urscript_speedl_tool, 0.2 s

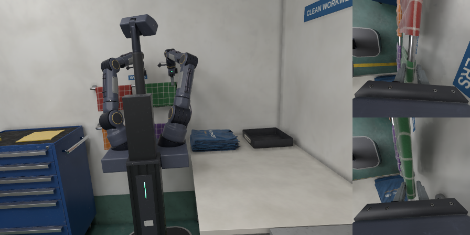R -38 137 1814, 0 97 26, 1 -26 97, 28. L -273 138 1817, 0 96 26, 2 -26 96, 28. Base. Camera 1420, -1 22 98, 100 7 0

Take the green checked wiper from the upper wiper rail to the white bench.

speedl(in_tool([-0.001, -0.001, 0.002, 0.00, 0.00, 0.00]), a=5) # right
rq_move(208) # right
speedl(in_tool([-0.001, 0.001, -0.002, 0.01, 0.00, 0.00]), a=5) # left
rq_move(210) # left
set_base([0.000, 0.000, 0.00])
